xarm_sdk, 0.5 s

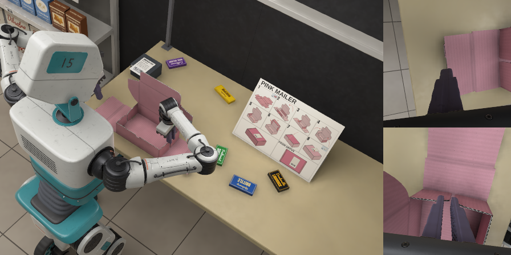R 480 -136 73, 18 1 -98, -98 -8 -18, 14. L 443 269 70, 11 -22 -97, 12 -97 23, 0. Base. Camera -507 -813 1635, 55 32 -77, 62 -78 11
right.set_servo_cartesian([480.3, -136.1, 73.3, -169.8, 0.0, -85.6])
right.set_gripper_position(92)
left.set_servo_cartesian([443.3, 268.8, 69.8, 166.5, -4.8, 8.0])
left.set_gripper_position(0)
base.move(0.0, 0.0, 0.0)

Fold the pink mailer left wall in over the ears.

right.set_servo_cartesian([482.1, -136.5, 63.1, -169.9, 0.1, -85.6])
right.set_gripper_position(93)
left.set_servo_cartesian([444.4, 280.6, 36.4, 165.7, -5.0, 4.5])
left.set_gripper_position(2)
